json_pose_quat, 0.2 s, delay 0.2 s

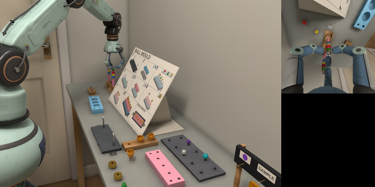R 443 425 141, -1 0 -100, -95 31 1, 24, tips 0 -20 133, 17 10 133, -17 10 133. Base. Camera 82 -896 514, 34 87 -35, 93 -36 1
{"arm": {"position": [0.443, 0.425, 0.141], "rotation": [0.002, 0.586, -0.811, -0.003], "gripper": 0.024, "thumb": [0.000, -0.020, 0.133], "index": [0.017, 0.010, 0.133], "middle": [-0.017, 0.010, 0.133]}, "base": [0.000, 0.000, 0.000]}

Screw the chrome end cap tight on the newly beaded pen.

{"arm": {"rotation": [-0.001, 0.848, -0.530, -0.004], "gripper": 0.013, "thumb": [0.000, -0.015, 0.133], "index": [0.012, 0.007, 0.133], "middle": [-0.013, 0.007, 0.133]}}
